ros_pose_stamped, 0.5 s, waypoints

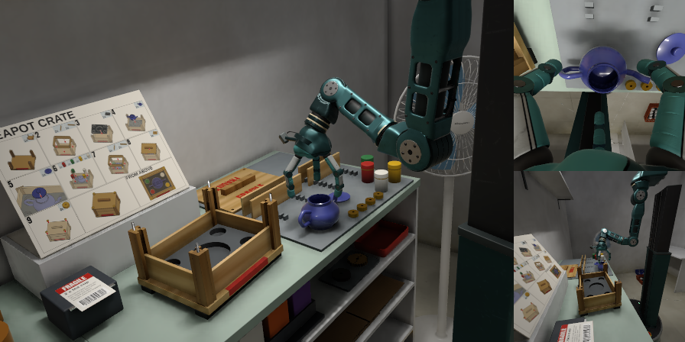R 370 87 121, 0 1 -100, -23 -97 -1, 116, tips 0 -66 153, 57 33 152, -57 33 152. Base. Camera -505 752 619, 81 -46 -37, -53 -84 -11
pose: {position: {x: 0.3702, y: 0.0866, z: 0.1210}, orientation: {x: -0.993, y: 0.114, z: 0.001, w: 0.004}}
gripper: {position: 0.1158}
thumb: {thumb_x: 0.0000, thumb_y: -0.0662, thumb_z: 0.1526}
index: {index_x: 0.0575, index_y: 0.0332, index_z: 0.1524}
middle: {middle_x: -0.0572, middle_y: 0.0330, middle_z: 0.1522}
base: {forward: 0.0000, left: 0.0000, turn_left: 0.000}

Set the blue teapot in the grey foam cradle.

pose: {position: {x: 0.3664, y: 0.0789, z: 0.1085}, orientation: {x: -0.992, y: 0.124, z: 0.001, w: -0.001}}
gripper: {position: 0.1162}
thumb: {thumb_x: 0.0000, thumb_y: -0.0664, thumb_z: 0.1526}
index: {index_x: 0.0578, index_y: 0.0333, index_z: 0.1524}
middle: {middle_x: -0.0576, middle_y: 0.0332, middle_z: 0.1529}
